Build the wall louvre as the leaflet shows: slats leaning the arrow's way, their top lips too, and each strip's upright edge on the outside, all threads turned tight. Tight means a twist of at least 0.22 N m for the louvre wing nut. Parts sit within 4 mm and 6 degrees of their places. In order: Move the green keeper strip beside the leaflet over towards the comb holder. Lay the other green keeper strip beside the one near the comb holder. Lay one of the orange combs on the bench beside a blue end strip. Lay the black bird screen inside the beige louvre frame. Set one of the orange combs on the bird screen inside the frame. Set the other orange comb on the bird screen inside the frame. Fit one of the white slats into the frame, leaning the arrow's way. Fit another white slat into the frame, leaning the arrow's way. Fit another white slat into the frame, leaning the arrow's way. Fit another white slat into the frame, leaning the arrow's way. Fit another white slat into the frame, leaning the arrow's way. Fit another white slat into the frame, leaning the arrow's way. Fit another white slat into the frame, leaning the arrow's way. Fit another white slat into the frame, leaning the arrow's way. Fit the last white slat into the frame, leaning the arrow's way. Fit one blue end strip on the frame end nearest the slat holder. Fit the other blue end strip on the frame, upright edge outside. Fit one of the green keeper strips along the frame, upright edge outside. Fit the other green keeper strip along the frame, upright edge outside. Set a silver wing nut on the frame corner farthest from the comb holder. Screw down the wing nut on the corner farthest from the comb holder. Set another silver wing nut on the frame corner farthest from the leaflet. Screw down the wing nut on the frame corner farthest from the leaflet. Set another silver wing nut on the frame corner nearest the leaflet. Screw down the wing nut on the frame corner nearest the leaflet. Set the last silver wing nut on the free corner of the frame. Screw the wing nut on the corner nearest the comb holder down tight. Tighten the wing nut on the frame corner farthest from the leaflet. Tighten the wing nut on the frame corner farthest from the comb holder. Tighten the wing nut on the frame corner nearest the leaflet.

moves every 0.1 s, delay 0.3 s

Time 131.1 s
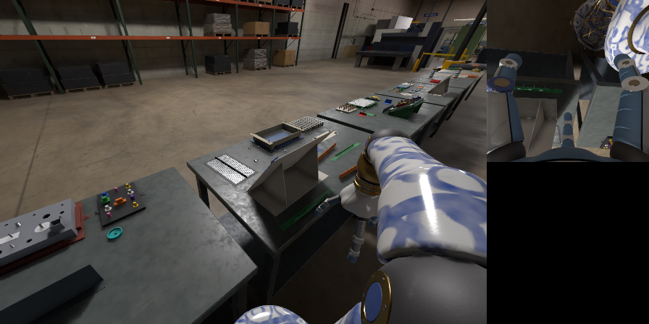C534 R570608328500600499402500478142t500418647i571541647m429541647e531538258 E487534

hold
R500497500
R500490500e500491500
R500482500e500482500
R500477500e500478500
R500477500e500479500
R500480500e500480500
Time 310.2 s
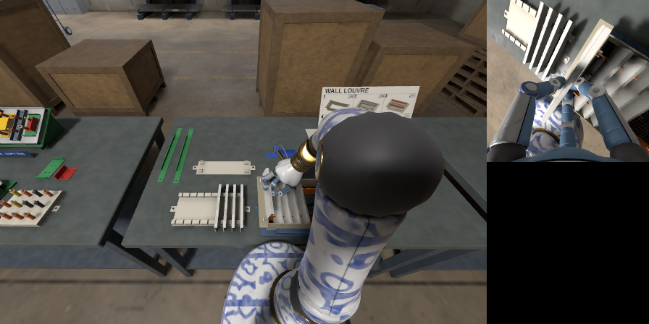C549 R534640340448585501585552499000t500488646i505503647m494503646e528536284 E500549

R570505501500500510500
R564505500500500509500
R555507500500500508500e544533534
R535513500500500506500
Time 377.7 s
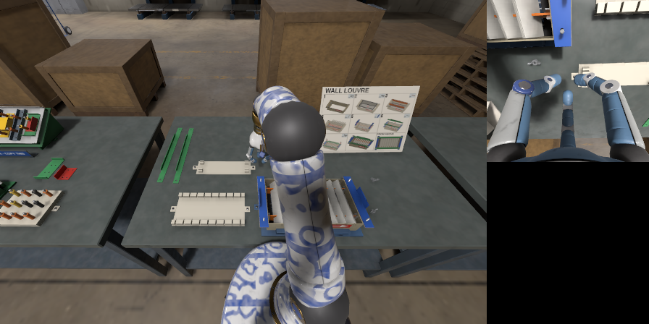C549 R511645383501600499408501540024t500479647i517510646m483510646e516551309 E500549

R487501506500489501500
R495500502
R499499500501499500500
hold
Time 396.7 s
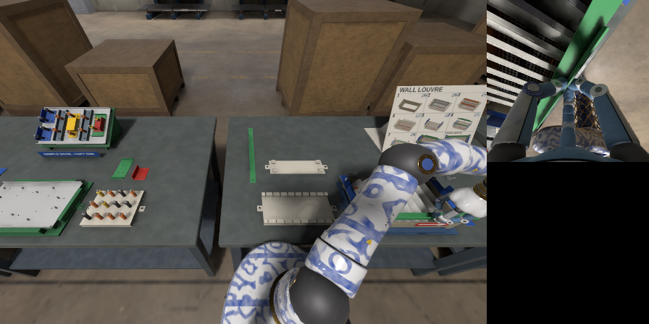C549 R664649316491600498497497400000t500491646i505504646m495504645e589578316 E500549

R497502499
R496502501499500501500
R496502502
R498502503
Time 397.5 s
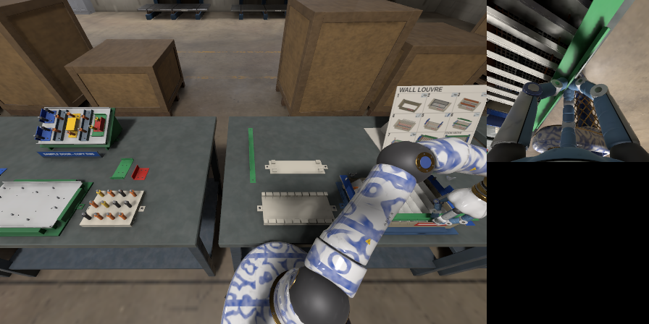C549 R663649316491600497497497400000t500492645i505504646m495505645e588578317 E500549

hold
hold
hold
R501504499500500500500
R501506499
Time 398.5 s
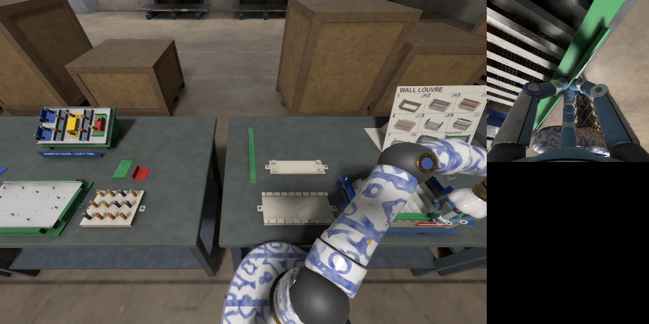C549 R664650316491600499497499400000t500492645i505505646m495505645e589578316 E500549

hold
hold
R499499500499500501500
R499497500497500501500
hold
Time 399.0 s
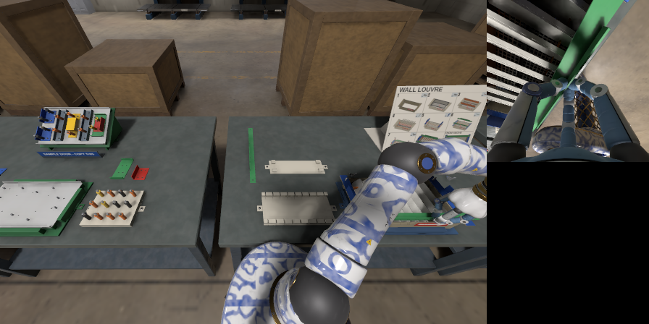C549 R664649316491600498497498400000t500492645i505504646m495505645e588578316 E500549

hold
hold
R500501500
R500503500
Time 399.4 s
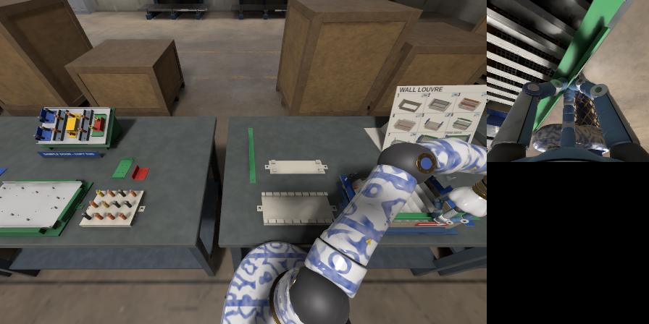C549 R663649316491599495497495400000t500492645i505504646m495505645e588578316 E500549

R500504500
R500499500
hold
hold
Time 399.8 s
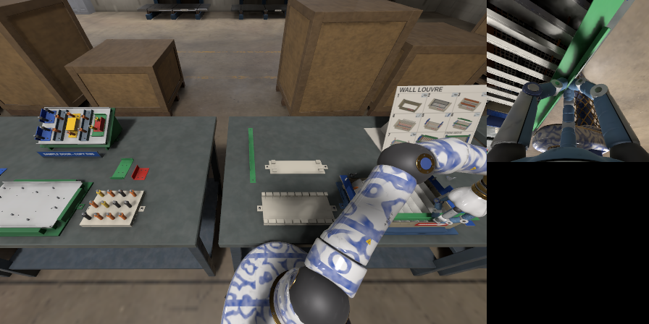C549 R663649316491599495497495400000t500492645i505504646m495505645e589579316 E500549

hold
hold
hold
R499500499
R498500497
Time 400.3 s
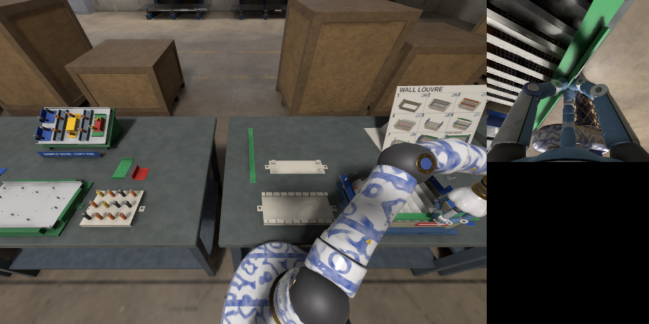C549 R663649316491599495497495400000t500492645i505504646m495505645e588579316 E500549

R499500497
R501500498
R503500499
R504501500
R503501502
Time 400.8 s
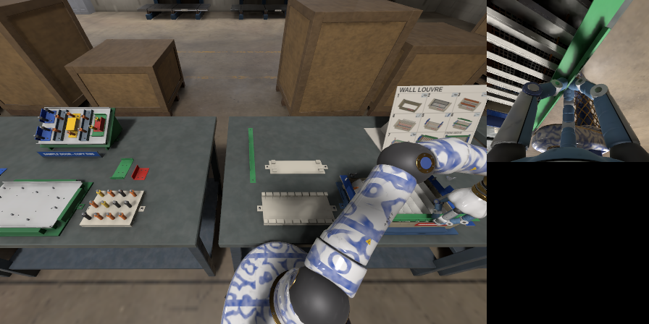C549 R663649315491599495497495400000t500492645i505504646m495505645e588578316 E500549

R502501503
R500501504
R499501504
R497501504
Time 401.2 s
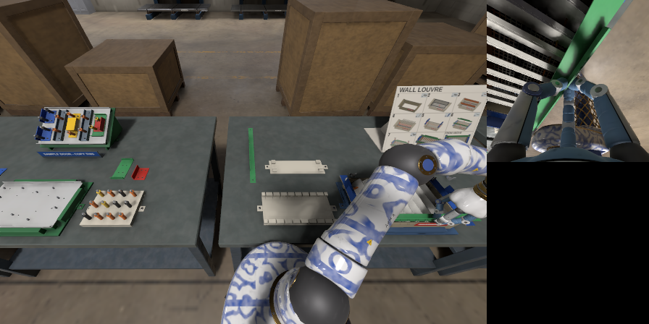C549 R665649316491599495497495400000t500492645i505505646m495505645e590579316 E500549

R496501503
R496502501
R496502499
R496502498
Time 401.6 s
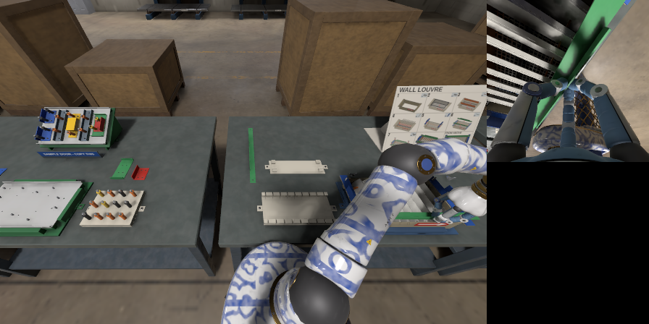C549 R664649317491599495497495400000t500492645i505505646m495505645e589579316 E500549

R497502497
R499502496
R501502497
R503502499
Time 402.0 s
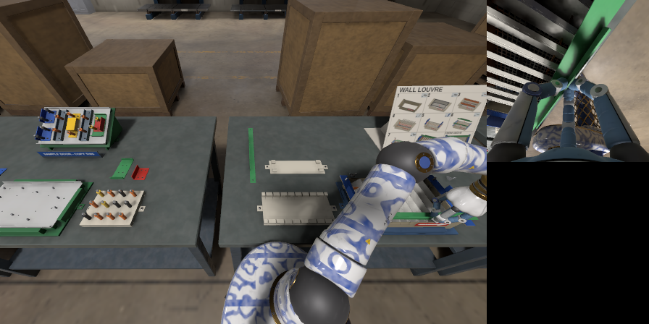C549 R663649316491599495497495400000t500492645i505505646m495505645e588578317 E500549

R503502500
hold
hold
hold
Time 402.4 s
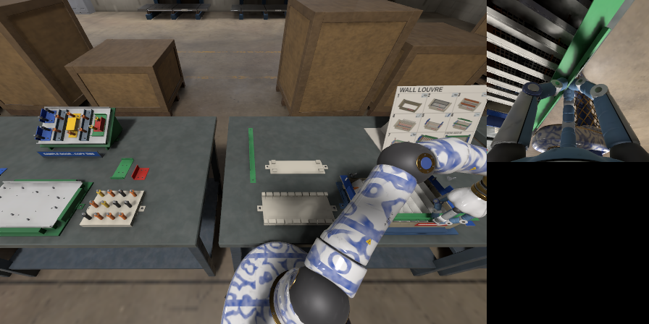C549 R663649316491599495497495400000t500492645i505505646m495505645e589578316 E500549

R500503501
R500505501
R500507501
R501500500
Rt500519488
R500500501
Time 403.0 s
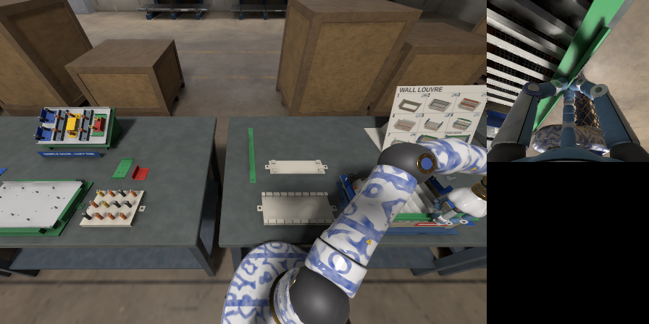C549 R664650316491599496497495400000t500492645i505505646m495505645e589578316 E500549

hold
hold
hold
hold
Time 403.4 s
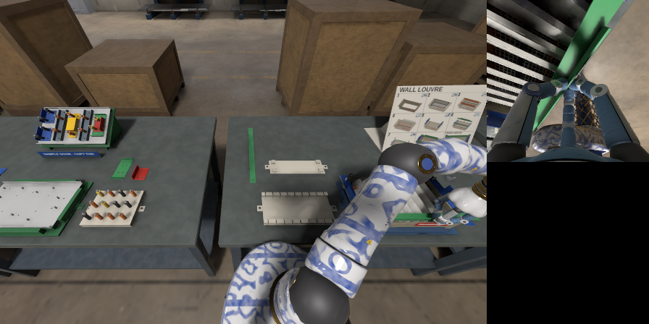C549 R664649316491599495497495400000t500492645i505505646m495505645e589578316 E500549

R499499500
R499497500
R498497500499500500500
R497498501497500500500
R497498501
R499499500
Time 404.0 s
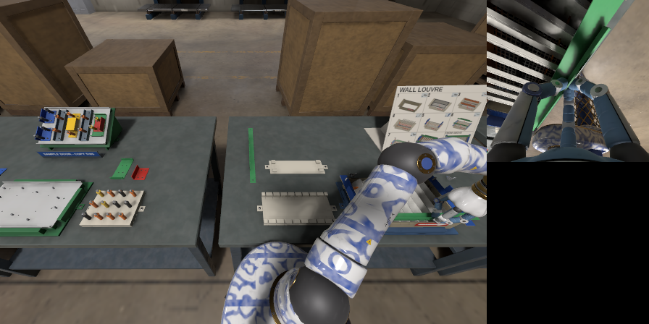C549 R663649316491599495497494400000t500492645i505505646m495505645e588578316 E500549

hold
hold
hold
R500501500
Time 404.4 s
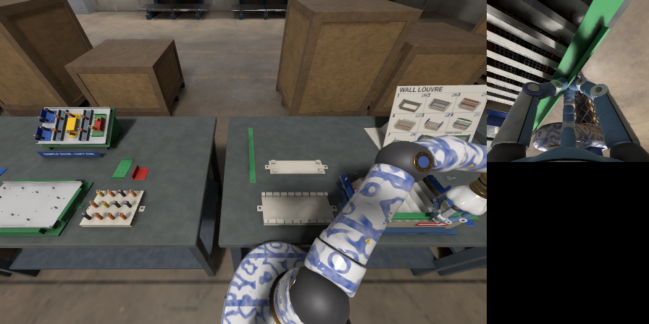C549 R662649316491599493497492400000t500492645i505505646m495505645e587578317 E500549

R500504500
R500505499
R500499500
hold
R500498500
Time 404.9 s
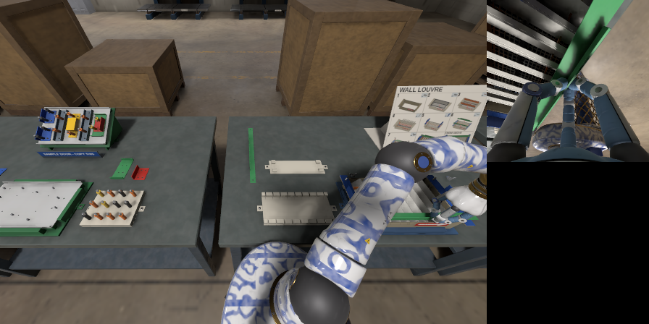C549 R662650316491599493497492400000t500492645i505505646m495505645e588579317 E500549

hold
hold
hold
hold
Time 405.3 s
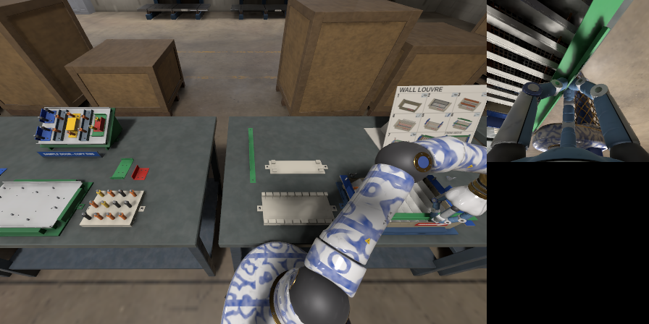C549 R662649316491599493497492400000t500492645i505504646m495505645e587578317 E500549

R500500498502500500500
R500500498503500499500
R501499498
R501499499501500500500
R501500500
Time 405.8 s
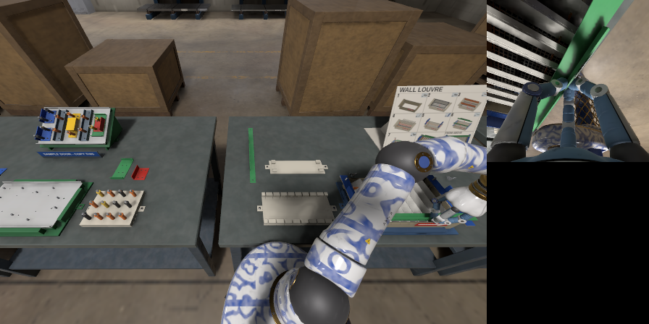C549 R662650316491599495497494400000t500492645i505504646m495505645e587577317 E500549

R502500500
R502500501
hold
R502501502
